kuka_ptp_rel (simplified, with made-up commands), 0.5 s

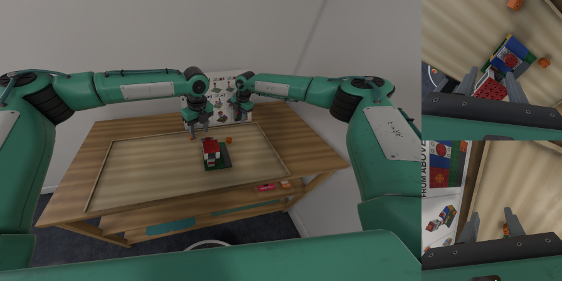R joints 97 29 -108 69 -79 78 -85, 729 -213 94, 0 0 -100, -83 -56 0, 46. L joints 100 18 -96 95 100 -87 107, 562 2 173, -2 1 -100, 52 -85 -1, 52. Torso joints 540. Base. Camera 136 -8 571, 68 -6 -73, -9 -100 0

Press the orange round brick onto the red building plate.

R: PTP_REL {A1 0.17, A2 1.10, A3 -0.96, A4 7.41, A5 -1.27, A6 -2.03, A7 11.48}
L: PTP_REL {A1 -3.75, A2 4.44, A3 -5.19, A4 -12.53, A5 -2.42, A6 4.30, A7 32.50}
L: GRIP(45.8)
